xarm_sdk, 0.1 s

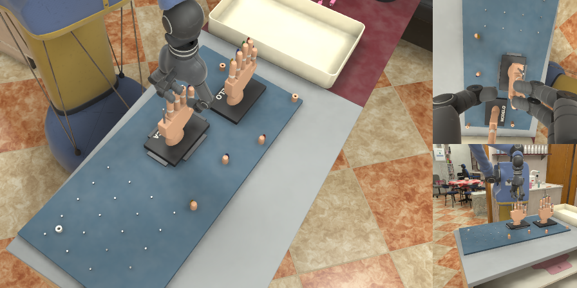R 711 -41 246, -2 0 -100, -94 -33 2, 24, tips 0 -24 159, 15 23 160, -15 23 160. Camera 1225 -416 1101, -37 36 -85, 63 78 6
arm.set_servo_cartesian([711.1, -41.2, 245.6, 179.0, 0.5, -70.9])
arm.set_gripper_position(132)
arm.move_thumb(0.0, -23.6, 158.6)
arm.move_index(15.2, 22.7, 160.1)
arm.move_middle(-15.2, 22.6, 160.3)

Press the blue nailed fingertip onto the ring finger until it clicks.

arm.set_servo_cartesian([747.8, -25.1, 224.0, 179.4, 0.6, -88.9])
arm.set_gripper_position(134)
arm.move_thumb(0.0, -23.8, 158.7)
arm.move_index(15.2, 22.8, 160.0)
arm.move_middle(-15.2, 22.7, 160.2)
